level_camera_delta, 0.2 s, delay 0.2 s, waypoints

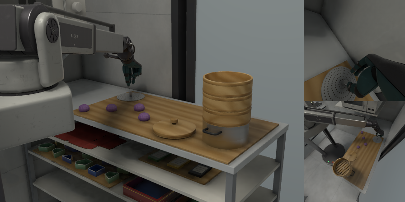R -116 440 1664, 0 100 0, 30 0 95, 26, tips 15 27 122, 23 68 123, 6 68 123, -9 31 78, -18 33 70. Base. Camera 523, -1 31 95, 100 2 0

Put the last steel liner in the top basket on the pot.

R500508498500500500501t500500500i500500500m500501500r500501499l500500501 B500500500
